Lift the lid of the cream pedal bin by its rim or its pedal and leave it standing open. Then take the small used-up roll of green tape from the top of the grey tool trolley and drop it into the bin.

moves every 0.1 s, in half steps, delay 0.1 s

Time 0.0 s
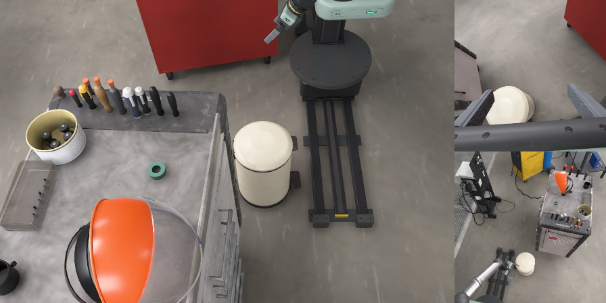C556 R514757549443581512534510593110e579662612

hold
B502500500
B509500500
B518500500
B527500500
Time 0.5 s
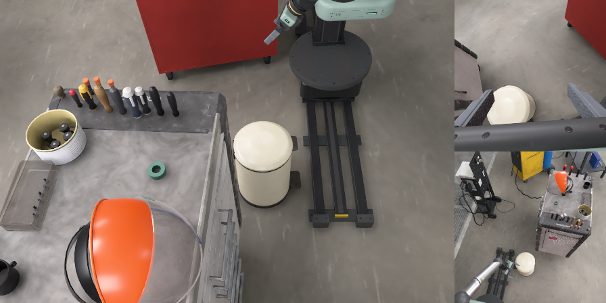C556 R514757546443581512534510593110e579662610

B535500500
B543500500
B549500500
B555500500
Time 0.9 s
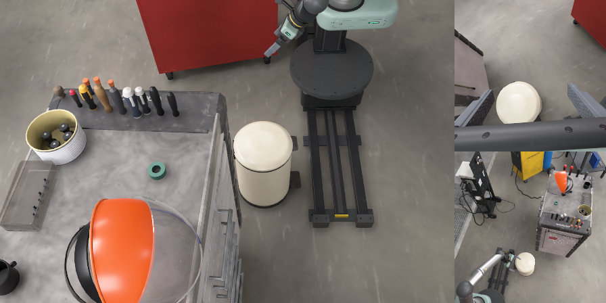C556 R513757529443581512534510593110e578662595

B559500500
B563500500
B566500500
B567500500
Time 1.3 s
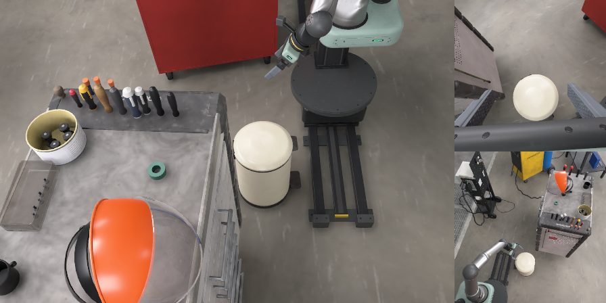C556 R512757502443581512534510593110e577662569

B567500500
B567500500
B565500500
B561500500
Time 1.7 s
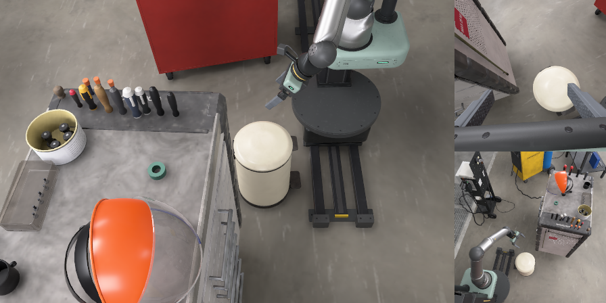C556 R511757475443581512534510593110e575662539

B557500500
B552500500
B545500500
B538500500
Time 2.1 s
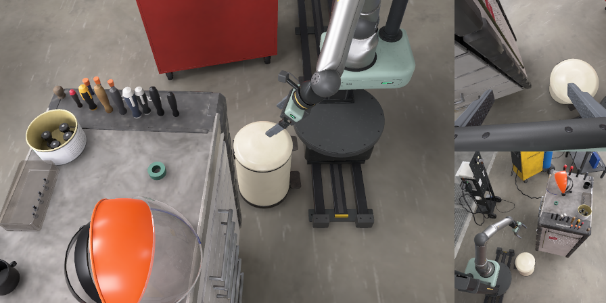C556 R510758449443581512534510593110e574662513

B531500500
B523500500
B514500500
hold
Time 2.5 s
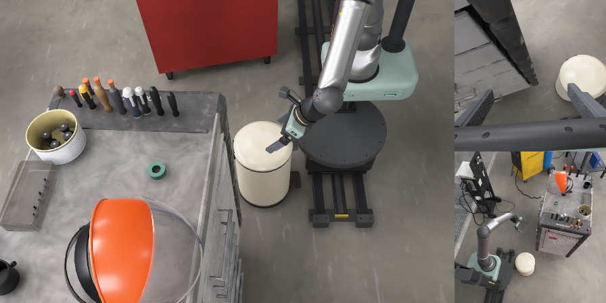C556 R509758434443581512534510593110e574662498

hold
hold
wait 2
R500498500
R500490500e500490500
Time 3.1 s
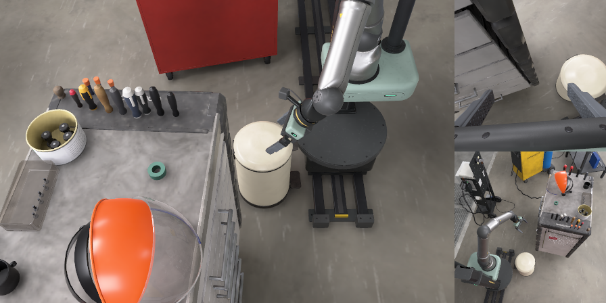C556 R509757434443581512534510593110e574662497

R500478500e500478500
R500468500e500466500
R500460500e500460500
R500450500e502456502
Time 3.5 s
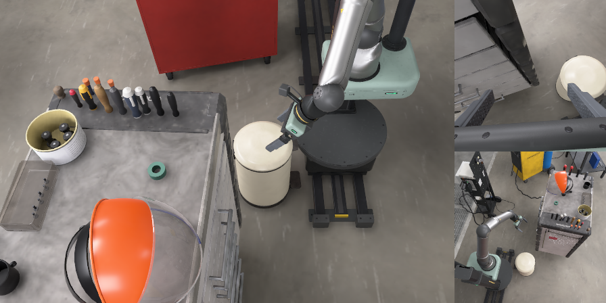C556 R509753434443581512534510593110e574658497

R500448500e502456504
R500456500e500458502
R500462500e500460500
R500462500e500460500
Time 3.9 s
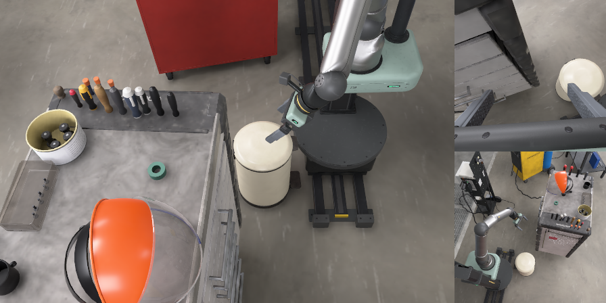C556 R509742434443581512534510593110e574648498

R500460500e500460500
R500458500e500460500
R500460500e500460500
R500462500e500460498
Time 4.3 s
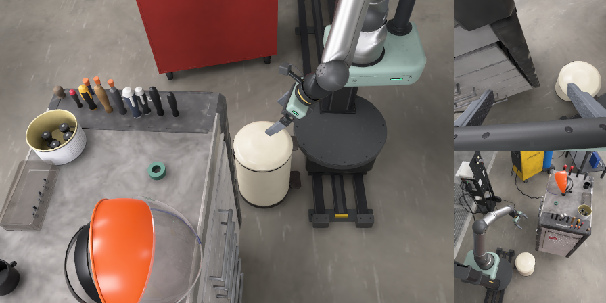C556 R509733434443581512534510593110e574639498

R500462500e500460498
R500460500e500460500
R500458500e500460500
R500458500e500460500
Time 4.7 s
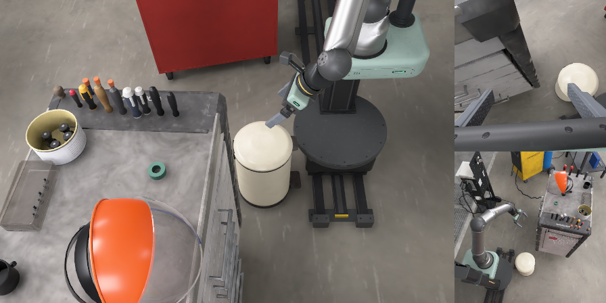C556 R509724434443581512534510593110e574630498

R500462500e500460500
R500462500e500460500
R500462500e500460500
R500466500e498462498
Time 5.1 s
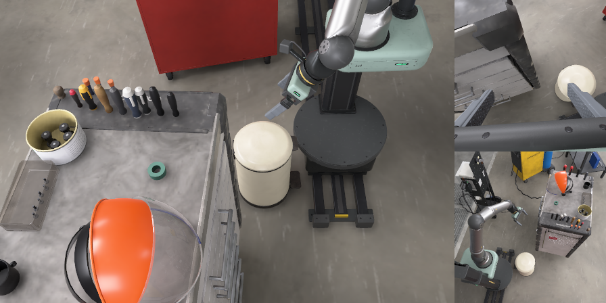C556 R509715434443581512534510593110e574621498

R500478500e497466494
R500490500
hold
R500498500
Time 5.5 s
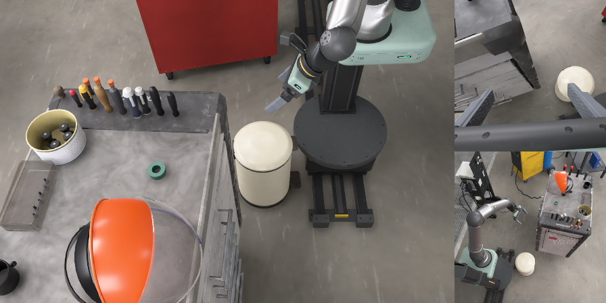C556 R509710434443581512534510594110e573614497

hold
hold
R500504502500498500500
R504528504504484500500
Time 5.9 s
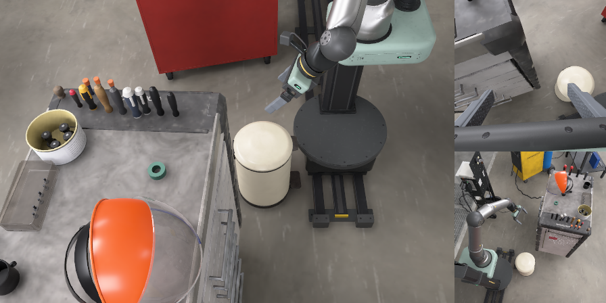C556 R509710434443581512534510593110e574615497

R505554509506472501496
R507570513508466499500
R510576515508464499496
R512582516508462501500
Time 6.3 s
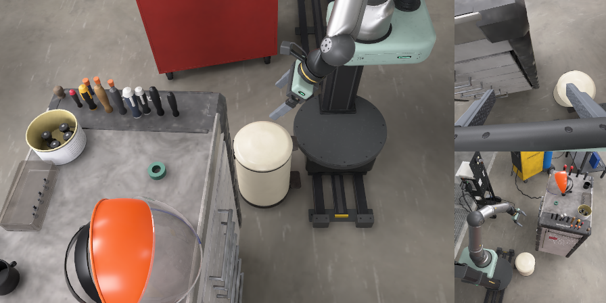C556 R510720436442581505517505598106e573615496

R514586518510464501496
R516594522510466503500
R517598524508466503496
R519600528508468501500e474536445
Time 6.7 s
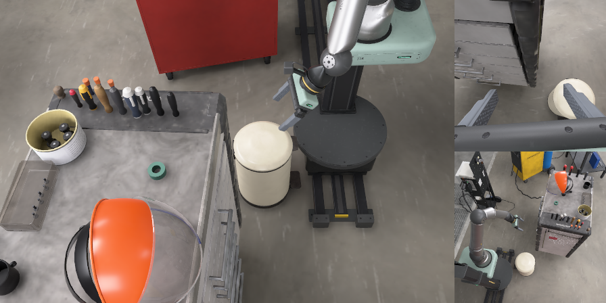C556 R513740440440580495489498599098e571619489

R521602531508472501495e458546443
R523600531508476503500e448556442
R525600531506478503496
R524598535504484502500
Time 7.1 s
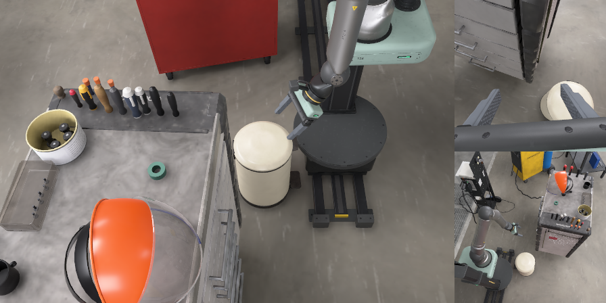C556 R517760446441580488470492595089e563629476

R526596537504488502496
R530596540506492503500
R531594544504496502496
R533592546504500500500
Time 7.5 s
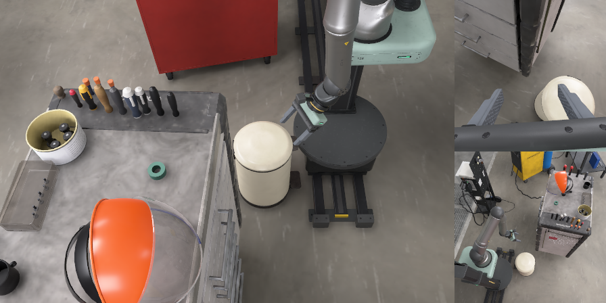C556 R523785455441579485459487590081e551648462

R534590550504504500496
R538588553502510502500
R540584557500514500496
R543580561500516500500
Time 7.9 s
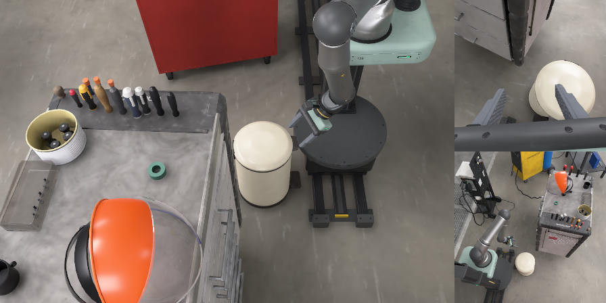C556 R530803465440579487461485591073e545674451

R547576566500520500496
R550572570500526500500
R550566570500530500495
R547552562500526500500
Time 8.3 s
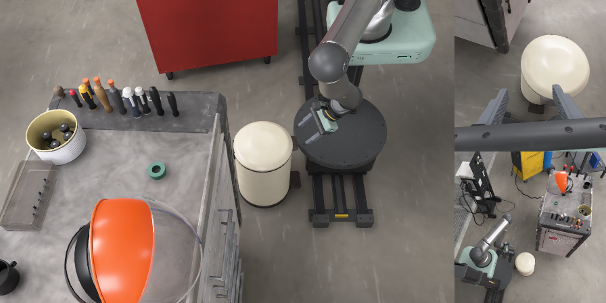C556 R541823481438579498477485596065e544700446

R537536549500522500500e491564511
R521518527500514500500e489534511
R507506509e500510502
hold
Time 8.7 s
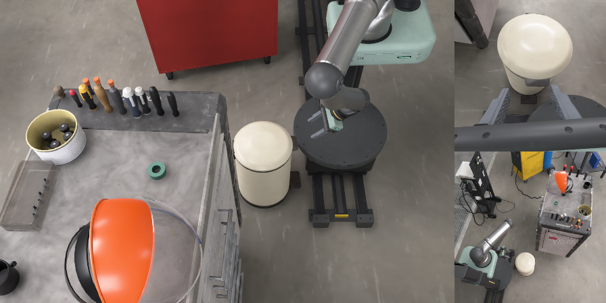C556 R549831492439579508494485599060e543715448

hold
R499526510502502498460
R500552520504506496460
R499568524506508497460
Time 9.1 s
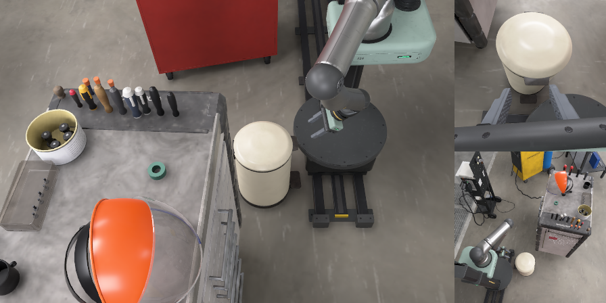C556 R549834493439579509494485599040e544717448

R497578526508508497500e496564520
R493582523508508497500e495564524
R490582519506510497500e497560524
R486580515506510497500e497554524
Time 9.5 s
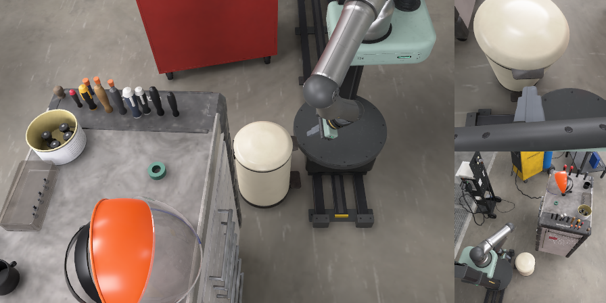C556 R548848498441579516499480598000e543731452

R483578510508508497500e499552526
R471582505e501554528
R460582501e501552530
R460550499
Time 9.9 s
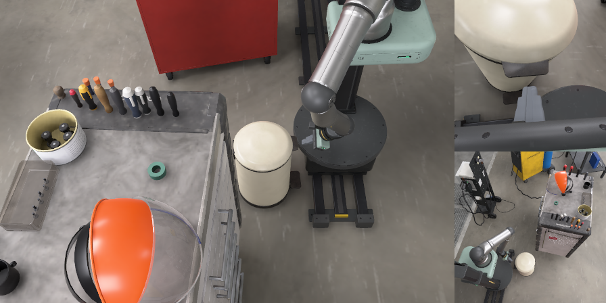C556 R545867501444579524505474596000e543743458

R466508498
R480470500
R490442501498502500500
R490428501496508504500e469440490
